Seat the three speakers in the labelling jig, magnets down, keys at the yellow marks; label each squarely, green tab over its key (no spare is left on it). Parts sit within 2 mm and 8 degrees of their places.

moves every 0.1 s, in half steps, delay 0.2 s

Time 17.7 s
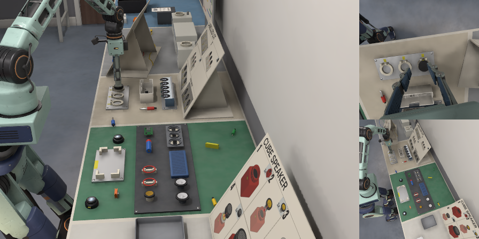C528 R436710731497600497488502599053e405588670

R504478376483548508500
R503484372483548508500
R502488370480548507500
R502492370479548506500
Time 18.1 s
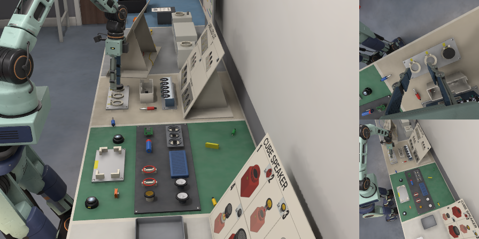C528 R437705706490599489522513597053e404578660

R504494374480544503500
R504494371480544503500
R503496372477544503500
R503498369476544501500
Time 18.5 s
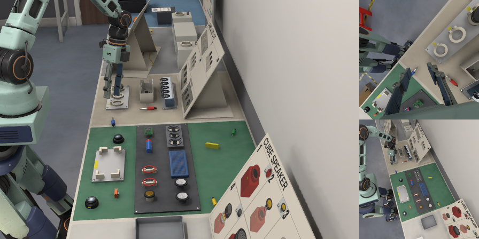C528 R437703678482596481552526581053e404571652

R504500374477542500500
R504500371477542500500
R503500372474542499500
R502502375473540498500
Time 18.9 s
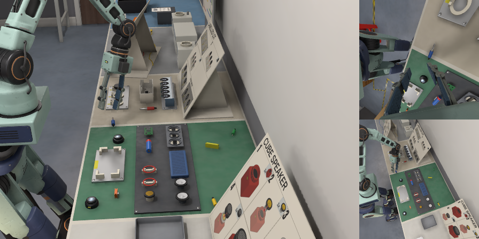C528 R438703650474593473575537555053e406569647

R504504371472540496500
R506504372474538495500
R505504375472536493500
R504506376471536492500
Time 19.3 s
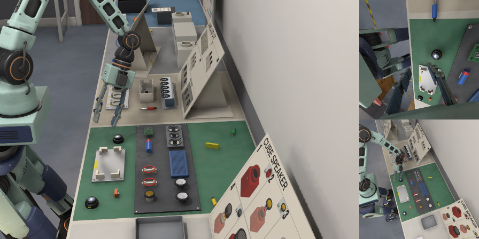C528 R438703623466587465588543522053e411570645

R503508372470538493500
R506508372470536493500
R506510370468536491500e554548514
R504512374467534490500
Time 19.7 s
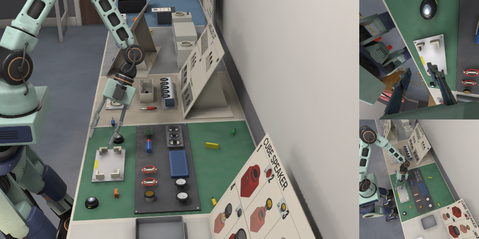C528 R439704595459581458591539487053e421576645

R505514375466534488500
R506516372465534487500
R505518375463534485500
R504522384463532485500
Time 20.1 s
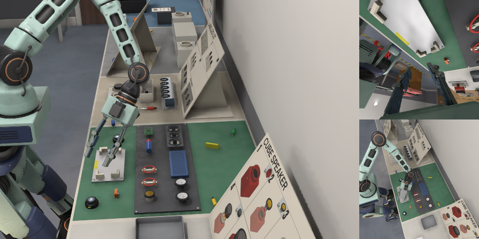C528 R439707568452573451585525455053e435589646

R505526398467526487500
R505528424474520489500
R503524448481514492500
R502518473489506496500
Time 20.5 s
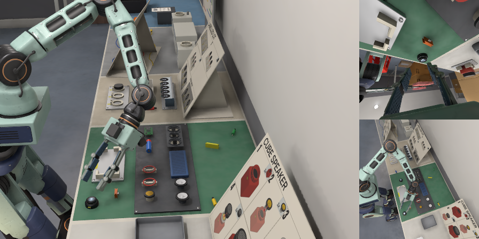C528 R440712547447566446574505433053e448606642

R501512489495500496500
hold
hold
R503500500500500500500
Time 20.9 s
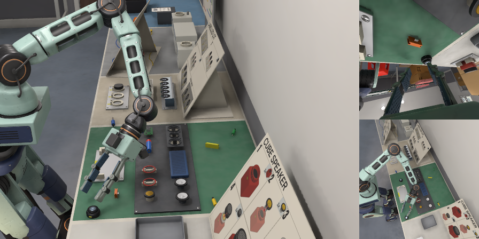C528 R440715543447564444572500431053e450611642

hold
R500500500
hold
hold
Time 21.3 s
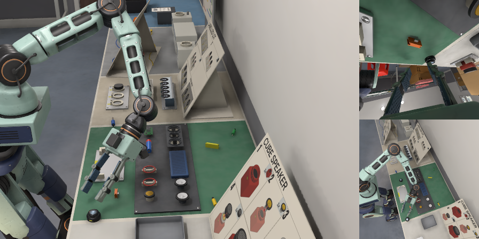C528 R440715543447564444572500431053e450611642

hold
R502494493
R505488484
R512484466
R515488451
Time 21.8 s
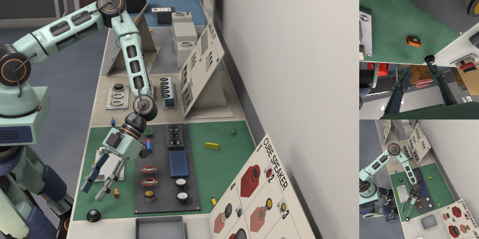C528 R440714541447564444572500431053e451611641

R516500445
R514510449
R510514467
R505512484
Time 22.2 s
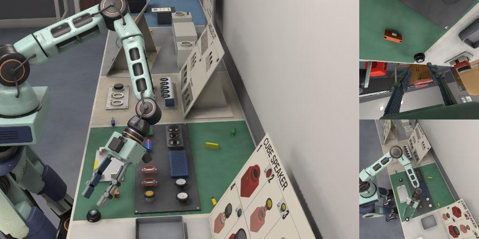C528 R444713530447564445572500431053e455613632

hold
hold
hold
R500500500
hold
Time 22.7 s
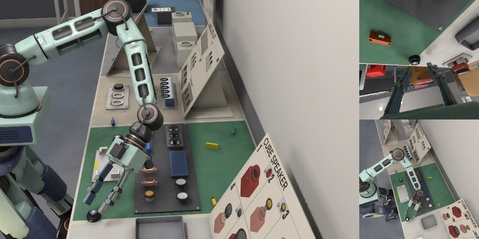C528 R444715528447564444572500431053e456614631

hold
R497508502500504500500
R494516505500508500500
R492526503500508500500
R491530502500506500500
R494524499
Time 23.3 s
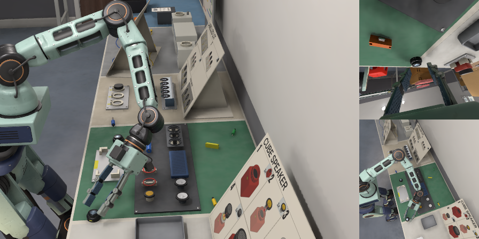C528 R443718529445564447569500428053e457617629

R497514500
hold
R500502500
hold
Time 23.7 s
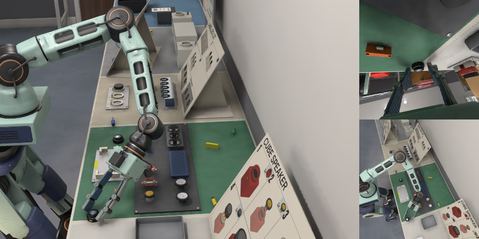C528 R442722529444564447569500427053e458620629

hold
R500500500500500500460
R500500500500500500460
R500500500500500500460
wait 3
R500500500500500500460
R500500500500500500460
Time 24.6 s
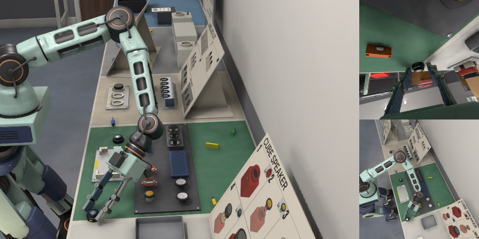C528 R442722529444564447569500427040e458620628

R500498500
R500494503
R499486508504498502500
R501472524512494509500
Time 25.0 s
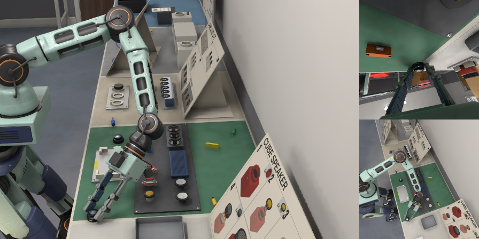C528 R442721529444564447569500427038e458619629

R502460546521490517500
R504456575531486524500
R504460598540482530500
R506466616548478534500
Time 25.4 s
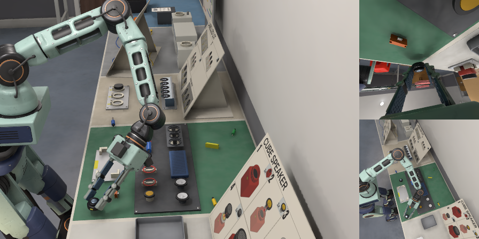C528 R443714539441566453573518434038e454609630

R506472624550478532500
R507478628553478530500
R507484628553478527500
R507488631555478526500
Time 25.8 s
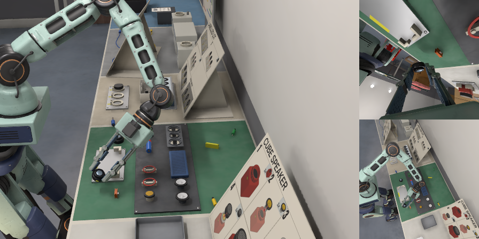C528 R444707565433566465574554460038e448597631

R505492632557480525500
R507496631557480522500
R507500631557480519500
R506500634558480516500
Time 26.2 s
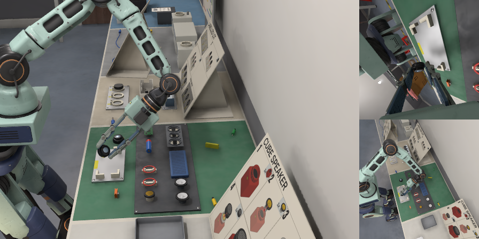C528 R446705592426565480566575499038e445593630

R507502631558482513500
R508506632560480512500
R508510630560482509500
R508514632560482507500
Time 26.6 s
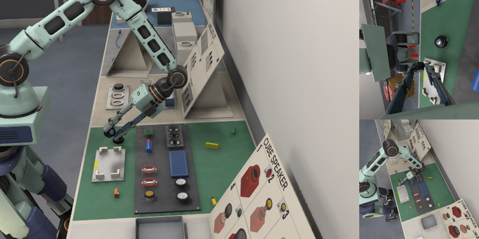C528 R447705620422562494555573541038e447594629

R507516631561484504500
R507520631562484503500
R508524630564484501500
R508530620562486498500
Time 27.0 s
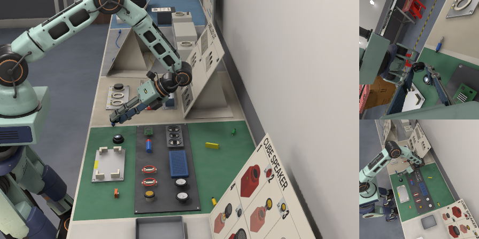C528 R449709648419557510543549576038e451601629

R505536609558488496500
R505540589549490495500
R504540565536494495500
R504536542525498496500
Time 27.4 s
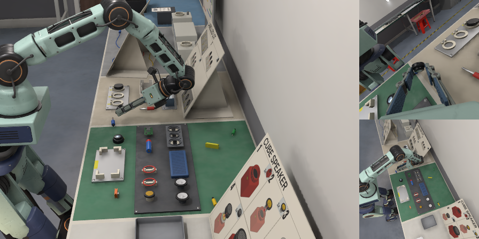C528 R450715671417552523534513593038e456613630

R503530523516500498500
R501520512
R499512506502500499500
hold
